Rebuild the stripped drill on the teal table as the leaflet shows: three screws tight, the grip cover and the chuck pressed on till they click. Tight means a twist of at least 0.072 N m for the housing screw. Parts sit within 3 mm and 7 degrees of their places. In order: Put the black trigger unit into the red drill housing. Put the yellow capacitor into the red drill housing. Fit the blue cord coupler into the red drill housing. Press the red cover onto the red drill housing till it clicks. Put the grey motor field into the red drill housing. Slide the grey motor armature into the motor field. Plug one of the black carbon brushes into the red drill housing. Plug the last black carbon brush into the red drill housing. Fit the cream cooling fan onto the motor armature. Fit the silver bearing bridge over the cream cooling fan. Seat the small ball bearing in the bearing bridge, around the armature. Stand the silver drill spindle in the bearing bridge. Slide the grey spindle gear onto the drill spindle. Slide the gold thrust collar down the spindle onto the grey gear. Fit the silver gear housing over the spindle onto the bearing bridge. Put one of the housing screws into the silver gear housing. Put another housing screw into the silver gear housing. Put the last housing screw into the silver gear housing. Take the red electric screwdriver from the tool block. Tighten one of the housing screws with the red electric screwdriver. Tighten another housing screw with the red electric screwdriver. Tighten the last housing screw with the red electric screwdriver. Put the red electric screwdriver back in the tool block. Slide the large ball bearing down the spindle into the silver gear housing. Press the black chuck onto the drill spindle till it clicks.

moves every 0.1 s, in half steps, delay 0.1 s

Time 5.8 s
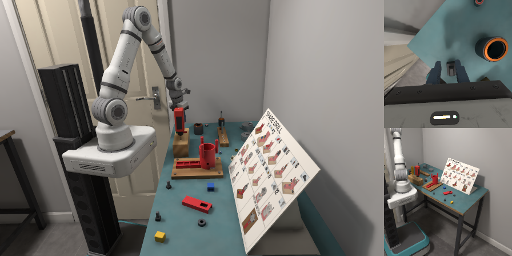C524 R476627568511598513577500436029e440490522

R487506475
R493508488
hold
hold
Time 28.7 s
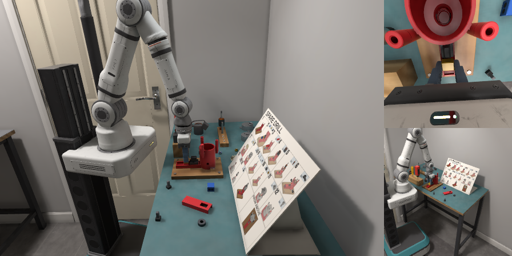C524 R486630464501600499498499400025e451486473

R500512500
R500512500
R500512500
R500510500
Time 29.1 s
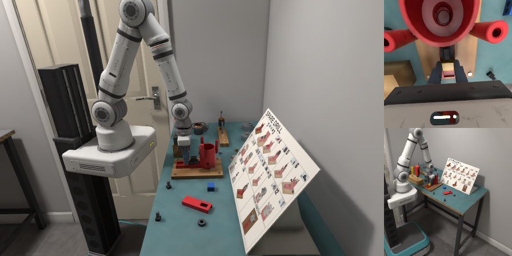C524 R486633464501600499498499400025e453487472

hold
R500502500500500500515
R500500500500500500511
hold
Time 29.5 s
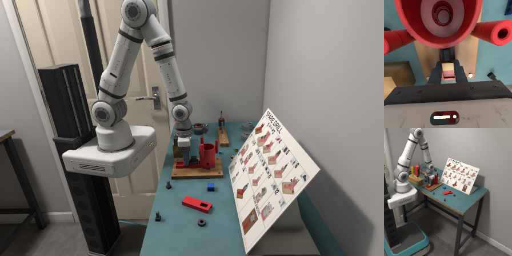C524 R486634464501600499498499400034e454488472

hold
hold
hold
R500484500
R499468498500494500500
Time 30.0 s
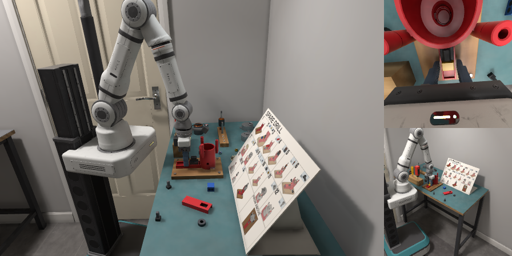C524 R486632464501600499498499400036e453487472

R493458488500476500500
R489460476501454502505
R489474463500432504500
R494488455498418505500
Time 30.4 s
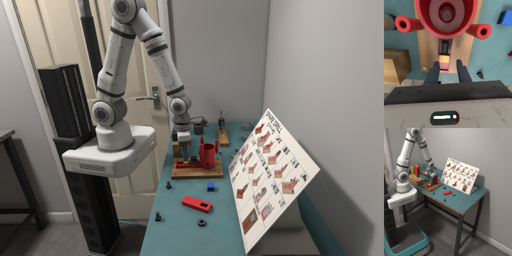C524 R484625459500600500534500406041e445484472

R507498446497414506500
R525502441496416505500
R545502437496420505500
R558500434495426503500
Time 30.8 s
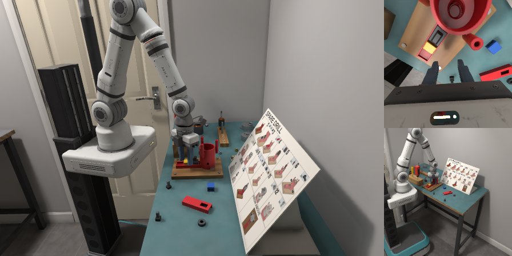C524 R491625446497600496580500440041e448486467

R570500432495434503500
R573504433496438502500
R573512437496442500500
R567522443496448500500
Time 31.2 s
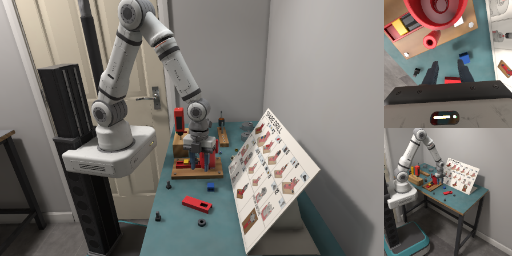C524 R505627433499600492598500480041e457491461

R545532462497466499500
R523536480497482499500
R508524493
R502508499499498498500
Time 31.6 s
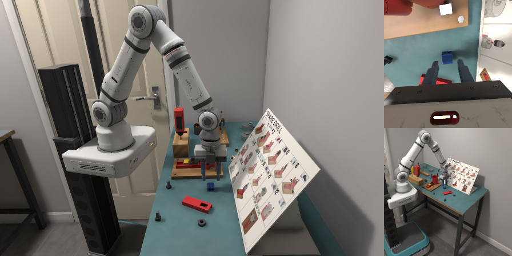C524 R510632429499600491600500492041e464497456

hold
hold
R498516501
R496532502
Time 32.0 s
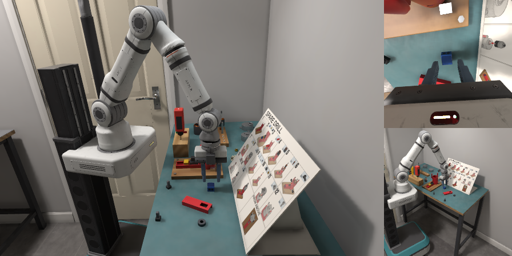C524 R510635429500600491600499492041e464497456

R496536502
R496526502
R498514501
hold
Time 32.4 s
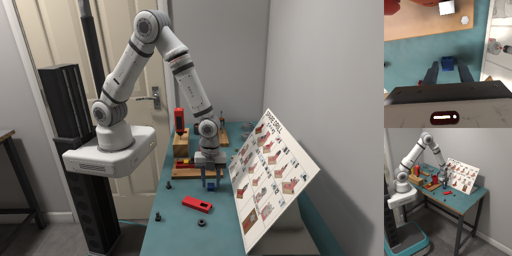C524 R509639429500600491600499492041e467500454

hold
R500498500500500500478
hold
hold
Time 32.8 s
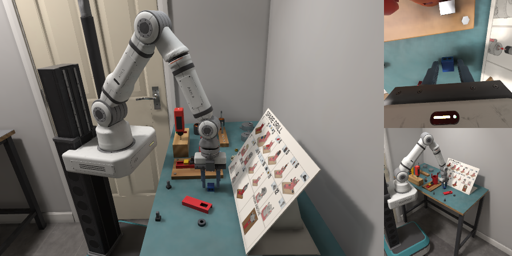C524 R509639429500600491600499492036e467500454

hold
hold
hold
hold
R500500500500500500491
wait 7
R498480501
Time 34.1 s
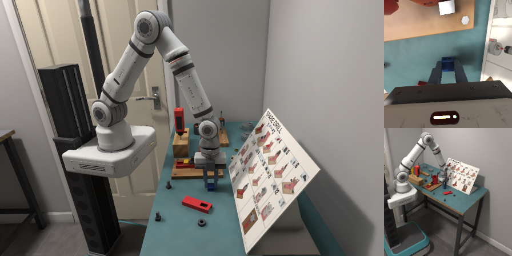C524 R509639429500600491600499492025e467500454

R496458505500504500500
R487432514500516500500
R478422526500532500500
R466430542500552500500
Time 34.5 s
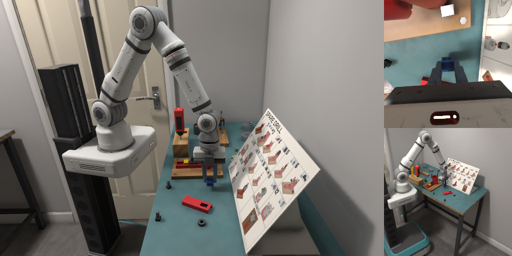C524 R507627432499600491598499481025e459493459

R454452553501566502500
R449474560501574502500
R447488561501576502500
R447498561500578500500
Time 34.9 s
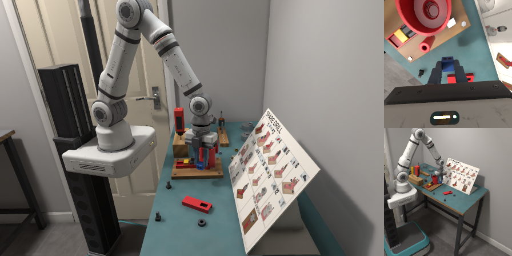C524 R498621442495600492581499442025e450486467

R447502561500578500500
R448506563502578499500
R447508561503576501500
R449516557503574501500
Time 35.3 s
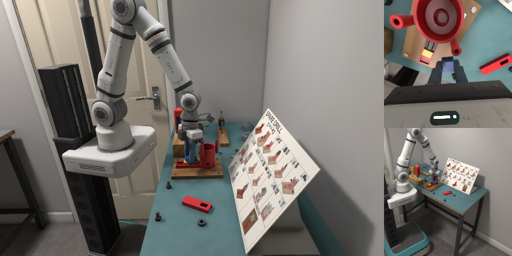C524 R486622456493600497532499405025e445484472

R455524552501566502500
R470534537500548500500
R482536521500526500500
R492526507
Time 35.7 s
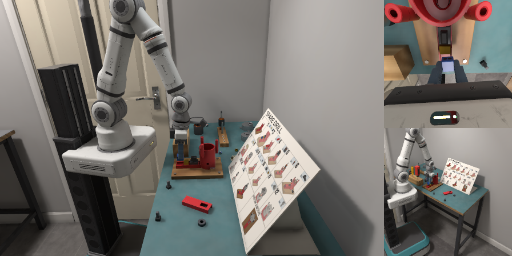C524 R480627464492600499499499400025e448485473

hold
hold
R500498500500500500500
R500500500
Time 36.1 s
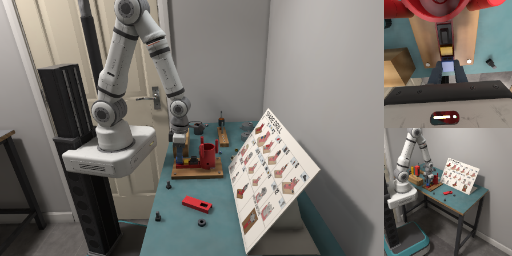C524 R479629464492600500497500400025e449485473

R500504500
R500508500
R501510502
R501510502
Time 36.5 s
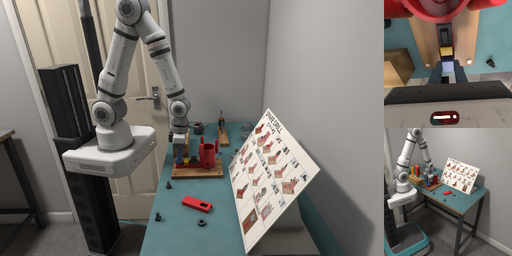C524 R479631464491600500497500400025e450486472

R500512500
R500512500
R500512500
hold
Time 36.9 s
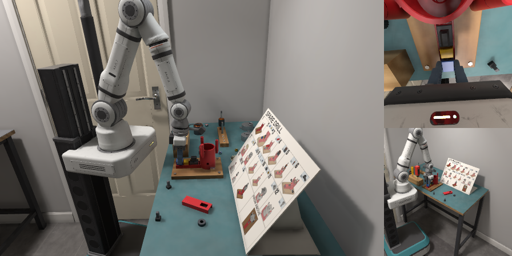C524 R479633464491600500497500400025e453487472

R500502500500500500514
R500500500500500500511
hold
hold
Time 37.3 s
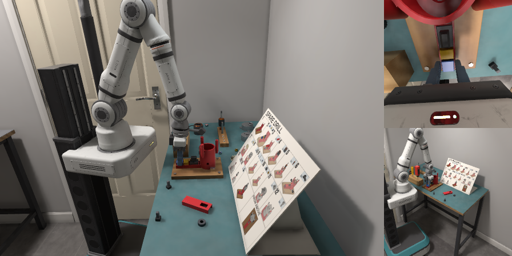C524 R479633464491600500497500400039e454488472

hold
hold
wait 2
R501484497
R501468490500502500500
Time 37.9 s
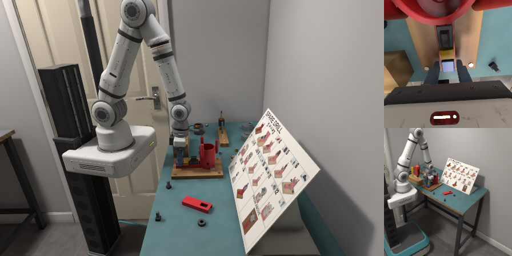C524 R480633464491600500497500400036e453487472

R509460463499508498500
R519466435501516497513
R531480406500524496500
R534494390500526496500
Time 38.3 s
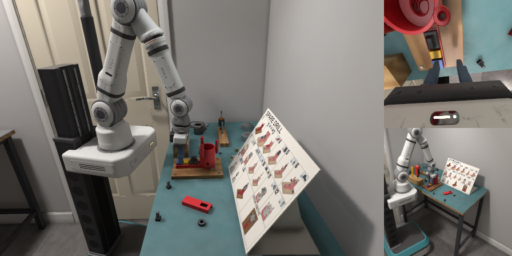C524 R484626450494600501484500401049e447485468

R534502383498528496500
R536504382497528495500
R534506383497528495500
R534508383497528495500
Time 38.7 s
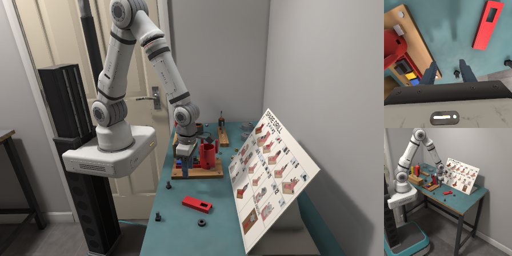C524 R491626426497600501465501406049e450489455

R533516389497528495500
R529526400497524495500
R520536432496516497500
R510538465497508499500
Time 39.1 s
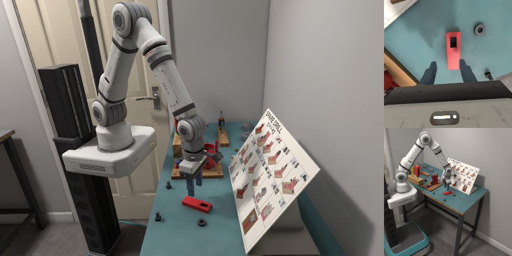C524 R496632408500600500452500412049e455497443

R506526490
hold
R500500500
hold
R498502501
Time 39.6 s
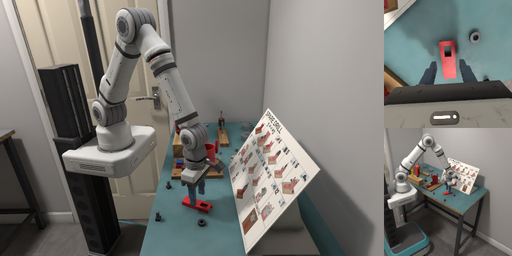C524 R496634407500600500452500412049e457499441

R496518500
R495532498
R497536499
R498530501
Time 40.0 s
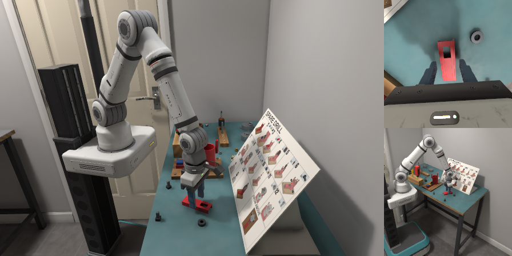C524 R496640407500600500452500412049e459502439

R498516501
hold
hold
R500500500500500500471
hold
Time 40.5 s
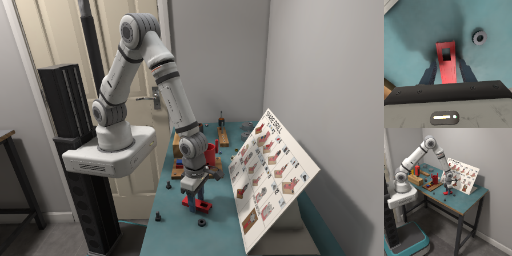C524 R495642407500600500452500412049e460503438

hold
R500498500
hold
hold
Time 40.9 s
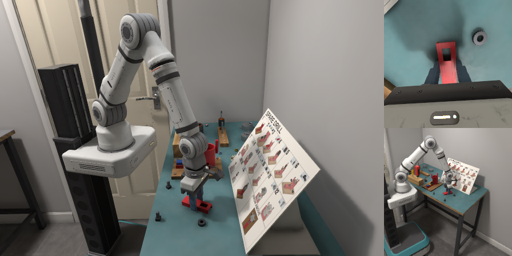C524 R496642407500600500452500412033e460503438

hold
hold
R497482504
R493464513500498500500
R479452541500494500500
